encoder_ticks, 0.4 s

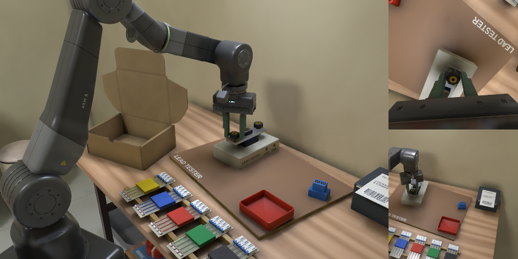R joints 18 37 74 0 69 150, 549 -228 97, 0 0 -100, -20 98 0, 33. Torso joints 343. Camera -302 -662 573, 75 50 -43, 54 -84 -5
2255,2466,2895,2051,2830,3755,33,343

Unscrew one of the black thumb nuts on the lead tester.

2255,2467,2894,2051,2832,3781,20,343
